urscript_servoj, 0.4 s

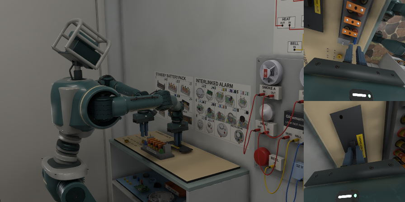R joints 89 -4 -115 46 -72 72 -44, 569 3 41, 0 0 -100, -100 0 0, 11. L joints 93 33 -102 110 -92 79 -11, 412 99 100, 1 0 -100, -100 -5 -1, 12. Torso joints 396. Base. Camera -473 -1561 646, 48 85 -19, 87 -50 -3
servoj([1.5573, -0.0624, -2.0154, 0.7952, -1.2570, 1.2497, -0.7649]) # right
rq_move(230) # right
servoj([1.6228, 0.5789, -1.7729, 1.9141, -1.6004, 1.3859, -0.1844]) # left
rq_move(227) # left
set_torso([0.396])
set_base([0.000, 0.000, 0.0000])

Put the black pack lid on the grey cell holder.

servoj([1.7155, 0.0328, -2.0151, 1.0779, -1.2188, 1.2630, -0.6167]) # right
rq_move(255) # right
servoj([1.6634, 0.8161, -1.8169, 2.0351, -1.6041, 1.3806, 0.1930]) # left
rq_move(179) # left
